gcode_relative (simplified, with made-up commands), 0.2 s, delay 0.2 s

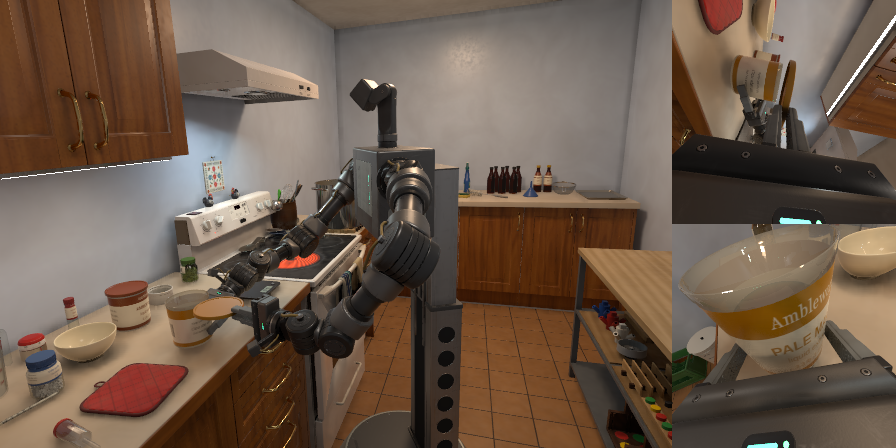R 676 182 970, 61 68 -40, 74 -67 0, 106. L 540 358 1073, 74 -67 0, 1 0 100, 8. Base. Camera 425 1300 1495, -14 -96 -22, -99 16 -4

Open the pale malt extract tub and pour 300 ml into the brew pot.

T1 G91 G1 X0.6 Y-0.5 Z-8.6 A0.0 B-0.2 C0.0 S96.7
T2 G91 G1 X20.7 Y-22.3 Z-3.3 A0.0 B0.0 C0.0 S0.0
